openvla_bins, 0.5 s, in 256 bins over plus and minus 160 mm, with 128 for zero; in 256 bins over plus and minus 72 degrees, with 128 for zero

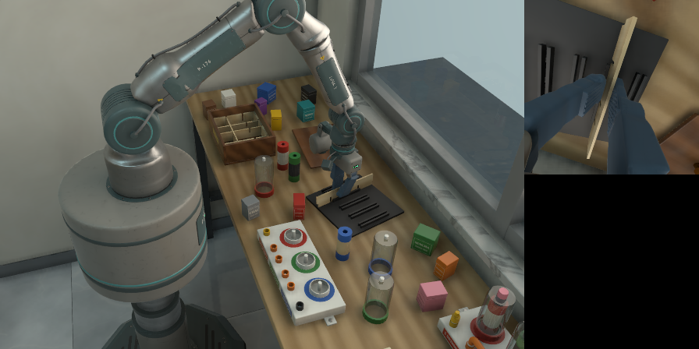R 221 46 1501, 1 79 61, -51 -52 68, 10. Base. Camera 1000, -1 -79 -62

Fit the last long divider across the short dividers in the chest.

128 128 128 128 128 128 0 128 128 128
